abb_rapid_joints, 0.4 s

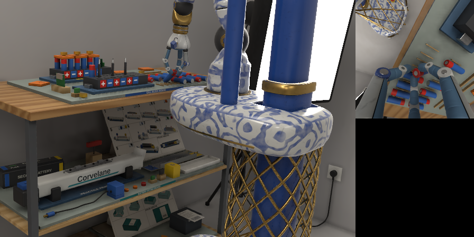R joints -23 11 -42 133 15 35 -30, 383 -86 928, 8 0 -100, 100 1 8, 20, tips 0 -16 145, 16 7 146, -17 8 146. Torso joints 520. Base. Camera -840 1216 1186, 66 -71 -24, -73 -69 5
MoveAbsJ [-23.1,10.5,-41.7,133.4,15.0,35.0,-30.4], vmax, fine, tool0;
g_MoveTo 19.5;
Set_thumb [0.0,-16.5,145.3];
Set_index [16.1,7.3,145.8];
Set_middle [-17.3,8.3,146.3];
Set_torso [519.9];
Set_base [0.0,0.0,0.0];

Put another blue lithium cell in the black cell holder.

MoveAbsJ [-30.2,-1.8,-39.8,132.4,1.2,38.2,-21.0], vmax, fine, tool0;
g_MoveTo 14.5;
Set_thumb [0.0,-16.9,145.4];
Set_index [12.4,6.7,144.4];
Set_middle [-13.3,7.6,144.9];
Set_base [-0.1,0.1,0.0];
